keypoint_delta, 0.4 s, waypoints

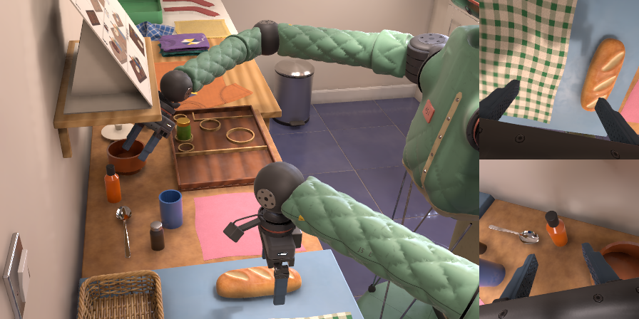R -266 793 1240, -52 70 -50, -69 0 72, 65. L 81 754 747, 0 100 0, -14 0 99, 110. Base. Camera 915, 1 55 84, 100 -2 0

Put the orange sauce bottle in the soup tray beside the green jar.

R489506474490499503496498508 L500500501 B500500500
